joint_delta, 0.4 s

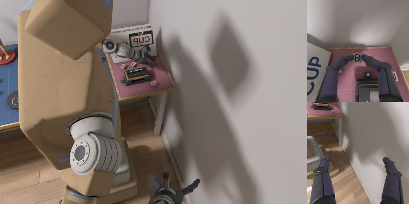R joints -53 48 48 141 -57 0 126, 254 -319 259, 55 53 -64, 82 -51 27, 126, tips 0 -74 146, 0 74 147. L joints -12 42 -26 99 9 -29 134, 415 384 76, 79 2 -61, 2 -100 0, 15, tips 0 15 145, 0 -16 146. Torso joints 644. Base. Camera 57 -499 1090, 22 51 -83, 95 -30 6

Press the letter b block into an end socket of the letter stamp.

L476599506474410695517486t500471483i500542472 B500500500
